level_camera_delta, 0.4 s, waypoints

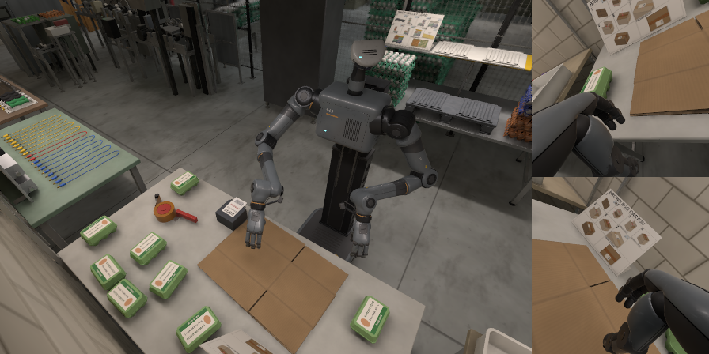R -66 994 675, -4 99 -11, -21 -12 -97, 52, tips 17 12 124, 27 81 125, 6 81 125, -16 81 121. L 347 1064 676, -5 100 6, 10 -6 99, 57, tips 17 -10 123, 27 -83 125, 6 -84 125, -16 -84 121. Base. Camera 1154, -2 68 73, 100 4 0

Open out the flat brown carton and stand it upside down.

R508520495508481499499t500500500i500500500m500500500r500500500 L363538537486514503499t500500500i500500500m500500500r500500500
